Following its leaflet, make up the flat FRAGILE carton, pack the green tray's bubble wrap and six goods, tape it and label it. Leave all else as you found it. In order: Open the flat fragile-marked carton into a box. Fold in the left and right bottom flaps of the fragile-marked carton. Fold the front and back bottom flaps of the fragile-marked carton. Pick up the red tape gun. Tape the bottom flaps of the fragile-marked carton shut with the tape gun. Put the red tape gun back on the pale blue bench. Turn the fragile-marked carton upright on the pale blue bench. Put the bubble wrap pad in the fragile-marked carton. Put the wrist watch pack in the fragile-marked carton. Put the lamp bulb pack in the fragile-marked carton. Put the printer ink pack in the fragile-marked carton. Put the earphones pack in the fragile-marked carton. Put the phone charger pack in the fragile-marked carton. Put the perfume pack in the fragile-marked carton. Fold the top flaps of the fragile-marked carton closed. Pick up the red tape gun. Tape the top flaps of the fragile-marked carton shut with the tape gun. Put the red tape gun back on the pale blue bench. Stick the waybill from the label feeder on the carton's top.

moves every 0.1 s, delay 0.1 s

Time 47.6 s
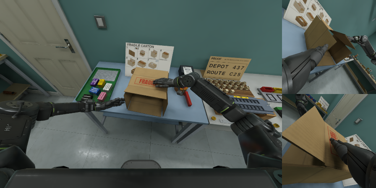C552 R535630355489599508422487561025t547587562i522620581m504629585r485622582l466603571e598592276 L461640325585511448450484415025t547413563i522380581m504371586r485380584l467397572e392578283 E500552

Rm500488512 L558501507499485500500
L557500515500481500500
Rm504489511 L553500525500476500500l499499498
L549499532500473500500
Rm505490510 L541499538500470500500m499498498
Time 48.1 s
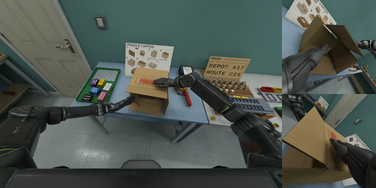C552 R535629355489599508422486561025t547587562i522620581m501629586r485622582l466603571e598592276 L485641332595510471473483405025t547413563i522380581m504372587r485380584l467396571e396586284 E500552

Rm505490510 L534498542500467500500l500499499
Rm505490510 L523498544500466500500m500498498l500499499
Rm506490510 L512498544499465500500m501500499
L498501541499467500500m502501500l500499499
Rm507489511 L487504535498469500500m503499498
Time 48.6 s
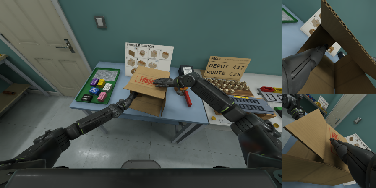C552 R535630355490599508422487561025t547587562i522620581m501630584r485622582l466603571e598592276 L498639349599509513515483402024t547413563i522380581m501374589r485380584l466396571e408609270 E500552

Rm507489511 L486507517498481501500m504494494
Rm507489511 L493506496499497501500m503492492
Rm506488511 L499503472500513500500m502494492
L499500452501524500500m500499499
Rm505487511 L489502435500529500500m499501502
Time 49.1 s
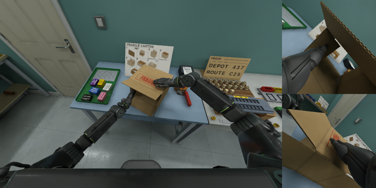C552 R535630355489599508422487561025t547587562i522620581m504630585r485622582l466603571e597592276 L496640352597510523525483405026t547413563i522380581m505369583r485380584l466396570e420621258 E500552

Rm505487512 L476504425499530500500m499501502
L473505438498523500500m499502503
Rm505487512 L478504460497514500500
hold
Rm504487512
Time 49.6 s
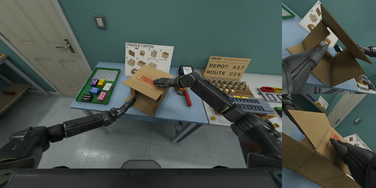C552 R535629355489599508422487561025t547587562i522620581m504629585r485622582l466603571e598592276 L490641329599510493495482402025t547413563i522380581m504371586r485379584l466396570e395600269 E500552

L499500497500502500500
hold
L499499499r500498497
L497500499r500498498
L479502502504497498500
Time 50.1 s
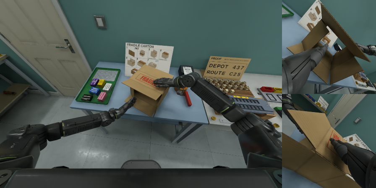C552 R535629355489599508422486561025t547587562i522620581m504629586r485622582l466603571e598592276 L490641328599510491493482402025t547413563i522380581m503371586r485379584l466396570e394597270 E500552

L454505507510493495500
L437504512513489493500r500498497
L433498516514487493500
L445483523511486494500r500499498
L461466532508485496500r500499498
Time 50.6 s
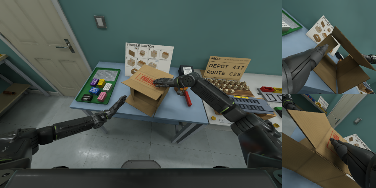C552 R535629355489599508422486561025t547587562i522620581m504629586r485622582l466603571e598592276 L471641333600504504504495400025t547413563i522380581m503371586r485378582l466396570e390596266 E500552

Rm504488512 L482450538504485498500r500499498
L499440540502485499500r500499498
L513442534501488499500
Rm504489511 L523450525500491499500e513520494
L526466510500494499500e518528489
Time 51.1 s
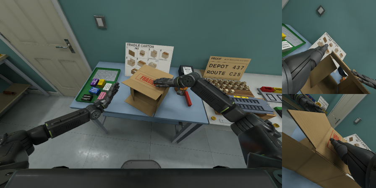C552 R535629355489599508422486561025t547587562i522620581m504629586r485622582l466603571e598592276 L467622348597501523523500403025t547413563i522380581m503371586r485380584l466396570e387594262 E500552

L525481497500496500500e520531483
L519492484e516528477
L515496476501497500500
Rm504488511 L513498472501497500500
L513499471500497500500
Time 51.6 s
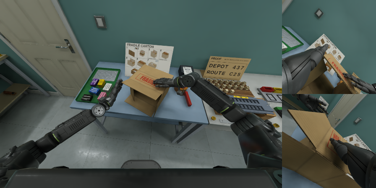C552 R535630355489599508422487561025t547587562i522620581m504630585r485622582l466603571e598592276 L475615345596500528528500404025t547413563i522380581m503371586r485380584l466396570e392605256 E500552

L513500471500497500500m501503503
Rm501488511 L515500471500497500500m501503503
L517500472500497500500m502502502
Rm500489509 L517500473500498500500m502503503
Rm499489509 L514500479500499500500
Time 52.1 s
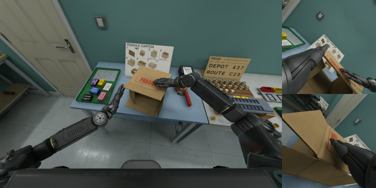C552 R535629355489599509422486561024t547587562i522620581m507628587r485622582l466603571e598592276 L480615334594500534534500406027t547413563i522380581m503368581r485380584l466396570e391605252 E500552

Lm501506507
Rm498491509
Rm498491509 Lm501507508
Rm498491509 Lm501507508
Rm498491509 Lm501507508
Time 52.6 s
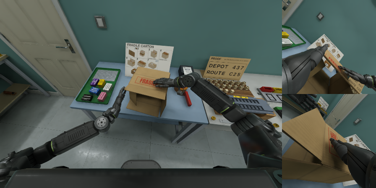C552 R535629355489599509422486561024t547587562i522620581m505628587r485622582l466603571e598592276 L483615330594500535535500406026t547413563i522380581m504369582r485380584l466396570e391605250 E500552

Rm499490510 Lm501507508
R500504499m499490509 L501500500m501508509
R501494499498500498500m501491509 L490507510502503499500m501506507
R501482499499500500500 L477518521503505499500e501502498
R502474498499501501500 L473533531503509499500m500506506e499493517
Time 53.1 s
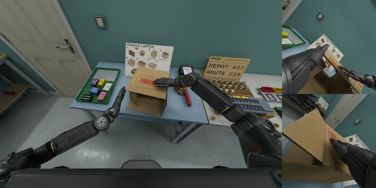C552 R535628355489599508422486561023t547587562i522620581m502626589r485622582l466603571e598592276 L481616332594499534534501406024t547413563i522380581m505373588r485380584l466396570e391606250 E500552

R503472497499502502500m501496503 L478545533504513500500m499499499
R507475493498506505500m500504496 L486552533504516500500m499496496
R518482484494515512500m500507493 L493555538505517500500
R529489476491524519500m500508492 L498554544504515500500m500497497
R536494470489530524500 L504549551503511501500
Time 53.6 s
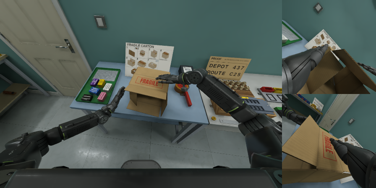C552 R538619352482598506429482569023t547587562i522620581m504625590r485622582l466603571e603589273 L475635345598495517517507402025t547413563i522380581m504372587r485380584l466396570e395602264 E500552

R538496468488532527500 L507541552
R535498469488532529500e533481447 L507526538500503502500
R529501472488532530500 L504513521
R520505478489531532500 Lr500498497
R510509484491530533500
